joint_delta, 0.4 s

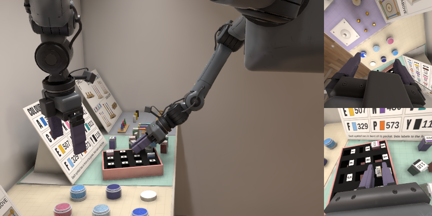R joints 59 60 -121 85 21 -3 -102, 526 -340 61, 70 38 -60, 48 -88 0, 24. L joints 105 40 -118 107 -58 7 -141, 483 167 265, 5 -19 -98, 88 -46 14, 94. Torso joints 627. Base. Camera 18 846 533, 31 -92 -24, -95 -32 -1

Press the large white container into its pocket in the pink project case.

R506506500509494498498498 B500500500
